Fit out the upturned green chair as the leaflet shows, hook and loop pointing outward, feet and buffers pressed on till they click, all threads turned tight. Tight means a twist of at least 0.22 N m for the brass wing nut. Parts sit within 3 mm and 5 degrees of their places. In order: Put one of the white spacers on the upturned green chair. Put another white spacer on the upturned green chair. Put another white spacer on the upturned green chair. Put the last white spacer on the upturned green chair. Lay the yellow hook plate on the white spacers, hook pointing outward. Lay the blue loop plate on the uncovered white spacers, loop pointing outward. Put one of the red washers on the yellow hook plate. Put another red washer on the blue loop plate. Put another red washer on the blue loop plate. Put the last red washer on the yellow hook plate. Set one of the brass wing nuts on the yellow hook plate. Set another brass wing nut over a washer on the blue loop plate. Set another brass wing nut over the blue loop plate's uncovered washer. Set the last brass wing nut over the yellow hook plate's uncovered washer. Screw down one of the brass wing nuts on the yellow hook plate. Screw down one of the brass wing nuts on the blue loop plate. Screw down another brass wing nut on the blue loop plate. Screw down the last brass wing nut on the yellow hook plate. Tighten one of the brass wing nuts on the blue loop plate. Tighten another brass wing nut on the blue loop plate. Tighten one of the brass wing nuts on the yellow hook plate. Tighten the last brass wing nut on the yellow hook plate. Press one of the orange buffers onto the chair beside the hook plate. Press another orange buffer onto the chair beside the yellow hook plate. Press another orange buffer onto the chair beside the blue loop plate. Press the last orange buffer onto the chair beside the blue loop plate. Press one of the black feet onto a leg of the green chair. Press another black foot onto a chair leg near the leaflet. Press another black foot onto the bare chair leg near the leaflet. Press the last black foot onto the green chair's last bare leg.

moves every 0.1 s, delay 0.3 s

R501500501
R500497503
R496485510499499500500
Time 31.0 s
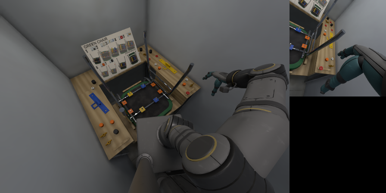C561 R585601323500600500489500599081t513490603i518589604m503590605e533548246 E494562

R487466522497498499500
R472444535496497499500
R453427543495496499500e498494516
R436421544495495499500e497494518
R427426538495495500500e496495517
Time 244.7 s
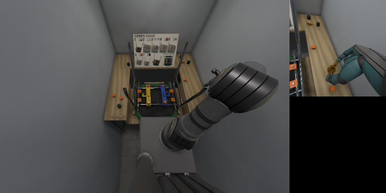C561 R603631350464593511572520567027t513511605i513565605m506537553e551544282 E500562

R447467531508481487500
R448466526505480486500
R450465522502479486500
R452465519500478486500
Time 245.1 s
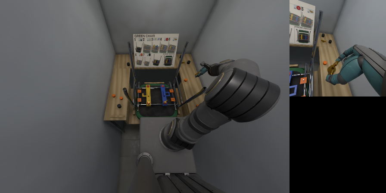C561 R587621363470594519559503581027t513511605i513565605m506537553e546542277 E500562

R454466516499478486500
R458469513498479488500
R463472511498480489500
R473478508498484492500
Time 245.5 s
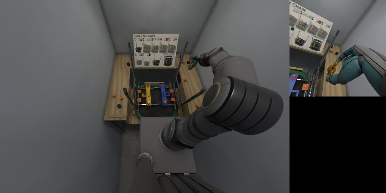C561 R571611370481597515538493592027t513511605i513565605m506537553e542541271 E500562

R481484505498487494500
R490491502499492497500
hold
hold
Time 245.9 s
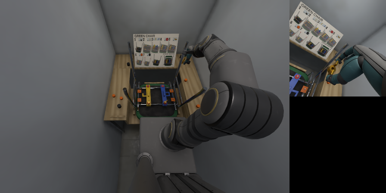C561 R560602373490599510518492598027t513511605i513565605m506537553e541541269 E500562

hold
Rt499512498m500501499
hold
R500500501
hold
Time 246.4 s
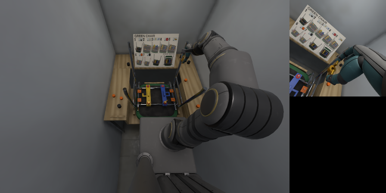C561 R559601373491599509512492599027t513511605i513565605m506537553e540541269 E500562

B504500500
Rt502512499 B515500500
B531500500
B545500500
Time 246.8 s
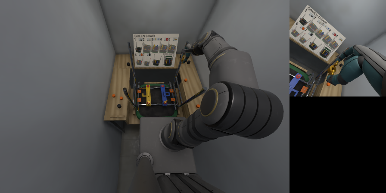C561 R559601373491599509512492599027t511511604i513565605m506538553e540541269 E500562

B554501500
B557501500
B554500501
B545500501
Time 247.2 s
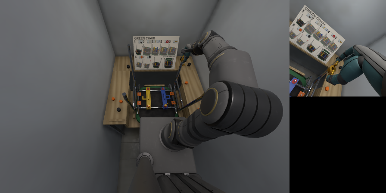C561 R559597376491599510513492599028t512511604i513565605m506538553e540538273 E500562

B532500500
B515500500
hold
hold
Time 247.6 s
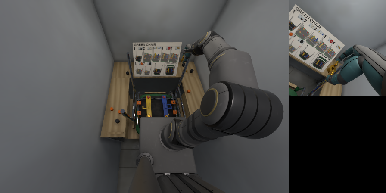C562 R559601373491599509513492599028t512511604i513565605m506538553e541541268 E500562

hold
hold
hold
hold
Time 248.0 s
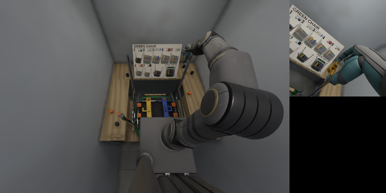C562 R561598371491599510512492599028t512511604i513565605m506538553e543538267 E500562

R498509499500501500500
R496521497499503499500
R492537494499504499500
R490549492499505498500
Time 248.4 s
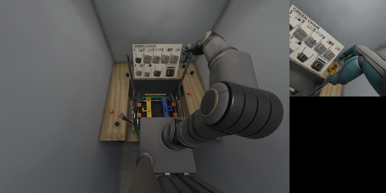C562 R561598372491599509512492599028t512511604i513565605m506538553e543538268 E500562

R487559491499505498500
R486564490499505498500
R487567490499504498500
R487566490499504499500
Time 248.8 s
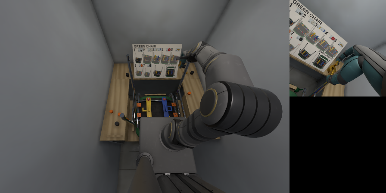C562 R559609370493599509516492598028t512511604i513565605m506538553e543538268 E500562

R489563490499503500500
R490560490499503500500
R491561489499502501500
R492564487499502501500
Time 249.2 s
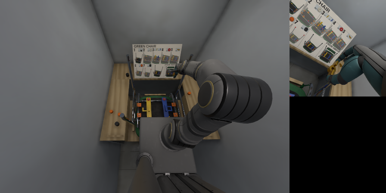C561 R549633368495600508521493597028t512511604i513565605m506538553e538542275 E500562

R492567484499502502500
R493567482500502502500
R494567480500502503500
R495567478
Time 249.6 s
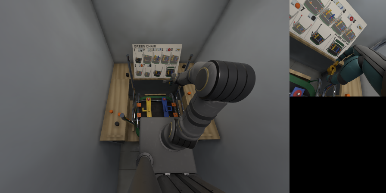C561 R546653365495600507524494597028t512511604i513565605m506538553e541545287 E500562

R495564479501502502500
R496559482
R498548487501502501500
R499537492500501501500
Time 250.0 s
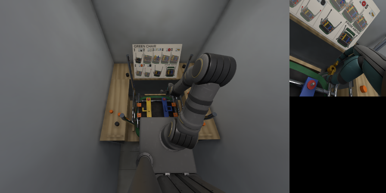C562 R549671357492599507526495597028t512511604i513565605m506538553e551550302 E500562

R500523495
hold
hold
hold
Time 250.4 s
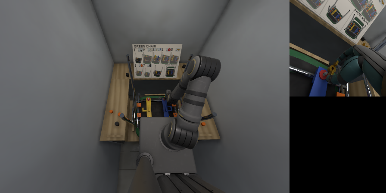C562 R548686353491599508527495596028t512511604i513565605m506538553e555563315 E500562

hold
R500502502497500499500
R500503503494500498500
R499504504494500498500
R499503502
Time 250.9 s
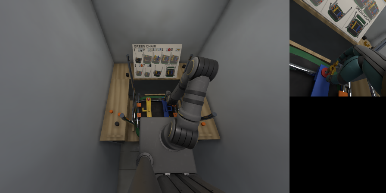C562 R549688352491599508527495596028t512511604i513565605m506538553e556566317 E500562

R500503501
R500504500
R500505500
R500506500
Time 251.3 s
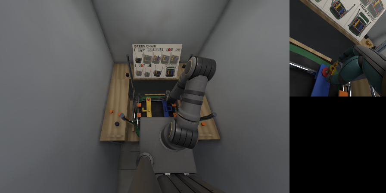C561 R543693354493600502528500596028t512511604i513565605m506538553e549569319 E500562

hold
hold
hold
hold
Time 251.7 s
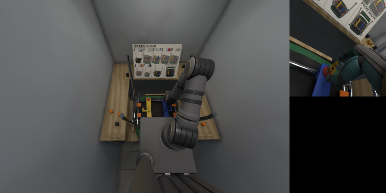C562 R548691353493600502527500596028t512511604i513565605m506538553e554567318 E500562

hold
hold
R501500500
hold
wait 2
